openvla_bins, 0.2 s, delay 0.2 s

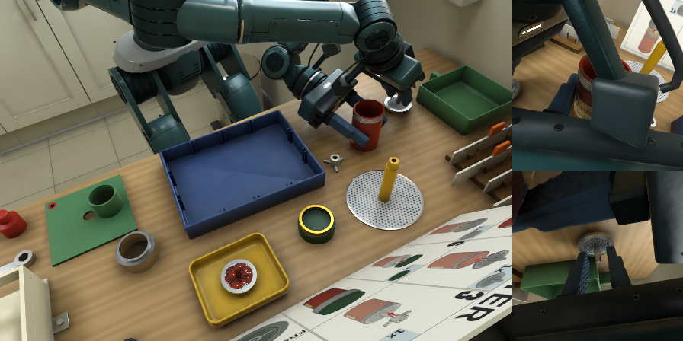R 277 -147 714, 51 34 79, -54 -58 60, 26. L 202 -73 650, 74 63 -24, -66 61 -44, 50. Camera 496, -10 -66 -75

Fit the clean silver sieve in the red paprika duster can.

128 128 128 128 128 128 0 128 128 128 128 128 128 88
